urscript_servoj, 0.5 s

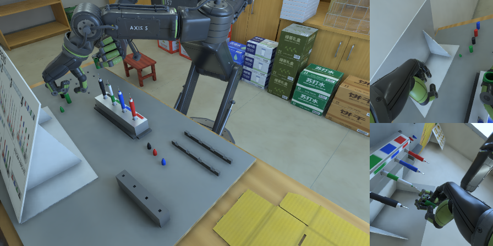R joints 35 22 -57 126 -22 -64 -25, 513 -28 1023, 94 -30 -15, 32 94 10, 2, tips 19 33 106, 20 55 108, 6 45 62, -10 43 56, -22 42 51. L joints 85 14 -78 61 84 -60 -6, 625 -9 984, 0 0 -100, -62 78 0, 9, tips 17 -30 106, 18 -64 108, 6 -43 74, -10 -40 66, -22 -39 60. Torso joints 411. Base. Camera 917 565 1361, -62 -42 -66, -54 84 -3
servoj([0.6085, 0.3848, -0.9991, 2.1919, -0.3873, -1.1173, -0.4375]) # right
rq_move(249) # right
set_thumb([0.019, 0.033, 0.106]) # right
set_index([0.020, 0.055, 0.108]) # right
set_middle([0.006, 0.045, 0.062]) # right
set_ring([-0.010, 0.043, 0.056]) # right
set_little([-0.022, 0.042, 0.051]) # right
servoj([1.4861, 0.2459, -1.3583, 1.0667, 1.4709, -1.0531, -0.1084]) # left
rq_move(231) # left
set_thumb([0.017, -0.030, 0.106]) # left
set_index([0.018, -0.064, 0.108]) # left
set_middle([0.006, -0.043, 0.074]) # left
set_ring([-0.010, -0.040, 0.066]) # left
set_little([-0.022, -0.039, 0.060]) # left
set_torso([0.411])
set_base([0.000, 0.000, 0.0000])

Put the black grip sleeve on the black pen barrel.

servoj([0.6412, 0.3784, -1.0430, 2.1344, -0.2772, -1.0678, -0.4963]) # right
rq_move(254) # right
set_thumb([0.018, 0.035, 0.103]) # right
set_index([0.020, 0.047, 0.104]) # right
set_middle([0.006, 0.044, 0.063]) # right
servoj([1.4860, 0.2471, -1.3580, 1.0687, 1.4709, -1.0529, -0.1075]) # left
rq_move(230) # left
set_thumb([0.018, -0.030, 0.106]) # left
set_middle([0.006, -0.044, 0.074]) # left
set_little([-0.021, -0.040, 0.059]) # left
set_base([0.000, 0.000, -0.0004])
